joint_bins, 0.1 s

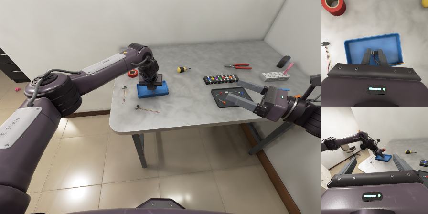R joints -21 45 38 129 -52 24 -108, 452 -230 1053, 60 80 -7, 77 -60 -22, 110. L joints 82 11 -86 54 -64 -25 -56, 704 56 833, 47 -1 -88, -2 -100 0, 22. Torso joints 646. Camera 132 0 1352, 64 1 -77, 2 -100 0

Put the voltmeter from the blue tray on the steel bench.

128 128 128 128 128 128 128 255 132 128 131 130 122 128 131 38 128
